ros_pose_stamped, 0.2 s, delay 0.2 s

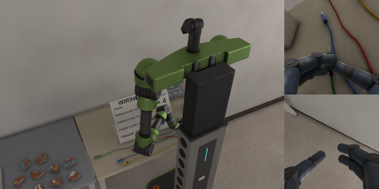R 511 -653 4, 22 -22 -95, 44 -85 30, 21, tips 0 -20 146, 12 19 147, -12 19 147. L 190 -113 22, 3 -73 -68, -82 36 -43, 0, tips 0 8 128, 12 0 128, -12 -12 131. Base. Camera -890 757 1487, 68 -35 -65, -48 -88 -3
right_pose: {position: {x: 0.5105, y: -0.6530, z: 0.0044}, orientation: {x: 0.958, y: 0.240, z: 0.080, w: 0.136}}
right_gripper: {position: 0.0215}
right_thumb: {thumb_x: 0.0000, thumb_y: -0.0197, thumb_z: 0.1456}
right_index: {index_x: 0.0115, index_y: 0.0189, index_z: 0.1469}
right_middle: {middle_x: -0.0115, middle_y: 0.0189, middle_z: 0.1469}
left_pose: {position: {x: 0.1902, y: -0.1133, z: 0.0220}, orientation: {x: 0.434, y: -0.808, z: 0.360, w: 0.173}}
left_gripper: {position: 0.0000}
left_thumb: {thumb_x: 0.0000, thumb_y: 0.0076, thumb_z: 0.1275}
left_index: {index_x: 0.0115, index_y: -0.0003, index_z: 0.1283}
left_middle: {middle_x: -0.0115, middle_y: -0.0121, middle_z: 0.1310}
base: {forward: 0.0000, left: 0.0000, turn_left: 0.000}

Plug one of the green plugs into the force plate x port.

right_gripper: {position: 0.0225}
right_thumb: {thumb_x: 0.0000, thumb_y: -0.0206, thumb_z: 0.1458}
right_index: {index_x: 0.0115, index_y: 0.0193, index_z: 0.1470}
right_middle: {middle_x: -0.0115, middle_y: 0.0193, middle_z: 0.1470}
left_pose: {position: {x: 0.1904, y: -0.1133, z: 0.0480}, orientation: {x: 0.434, y: -0.808, z: 0.360, w: 0.173}}
left_thumb: {thumb_x: 0.0000, thumb_y: 0.0008, thumb_z: 0.1235}
left_index: {index_x: 0.0115, index_y: 0.0022, index_z: 0.1262}
left_middle: {middle_x: -0.0115, middle_y: -0.0038, middle_z: 0.1266}
base: {forward: -0.0002, left: 0.0000, turn_left: 0.000}
